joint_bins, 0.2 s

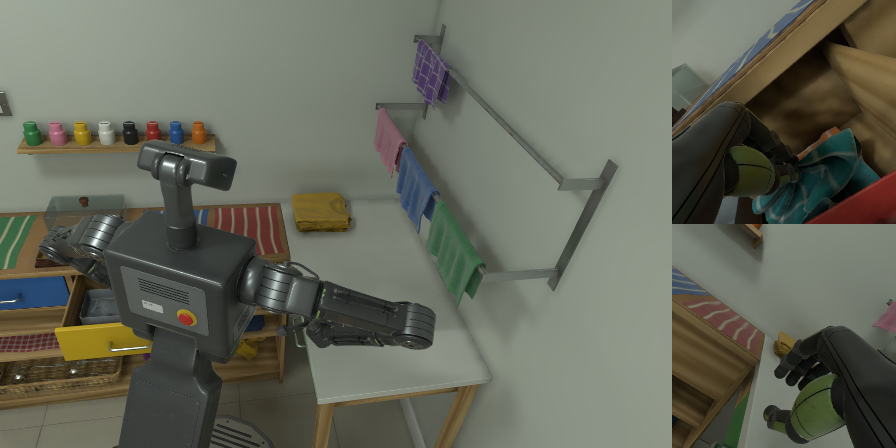R joints 50 78 -117 134 -75 -46 124, 317 -179 271, 53 33 -78, 66 42 62, 30, tips 15 25 124, 21 69 125, 4 69 125, -12 70 122, -28 71 109. L joints 28 56 -97 99 -32 -73 132, 369 346 68, 36 17 -92, -83 -38 -39, 0, tips 16 -41 126, 21 -53 127, 4 -49 125, -12 -47 122, -28 -49 109. Torso joints 470. Base. Camera -696 -493 1383, 78 17 -60, 29 -95 10

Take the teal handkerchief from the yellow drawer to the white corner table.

128 128 128 128 128 128 128 79 128 128 128 128 128 128 128 128 128 128 128 128 128 128 128 128 128 128 129 128 128 128 0 128 128 128 128 128 128 128 128 128 128 128 128 128 128 128 128 128 128 128
